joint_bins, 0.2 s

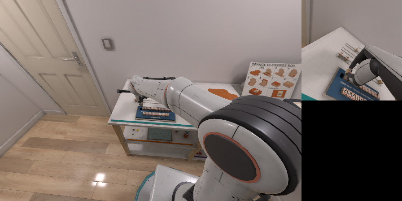R joints -46 8 109 -48 43 49, 518 387 89, 2 -1 -100, 98 19 2, 7, tips 21 45 176, 23 83 178, 10 64 90, -14 60 80, -31 60 73. Torso joints 363. Base. Camera 20 180 633, 69 19 -70, 27 -96 0

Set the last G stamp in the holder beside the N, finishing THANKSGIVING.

123 126 132 124 128 136 0 128 128 128 128 128 128 128 128 128 128 128 128 128 128 128 128 128 128 128
